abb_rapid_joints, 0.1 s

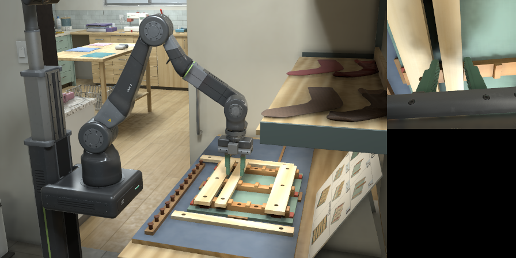R joints -10 39 86 0 55 -79, 561 20 72, 0 0 -100, 100 -1 0, 38. Torso joints 444. Base. Camera 858 -1387 685, -29 91 -30, 96 30 -2
MoveAbsJ [-9.8,38.5,86.3,-0.2,55.2,-79.4], vmax, fine, tool0;
g_MoveTo 37.9;
Set_torso [444.5];
Set_base [0.0,0.0,0.0];

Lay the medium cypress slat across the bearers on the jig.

MoveAbsJ [-11.9,38.1,86.4,-0.1,55.6,-68.8], vmax, fine, tool0;
g_MoveTo 55.9;
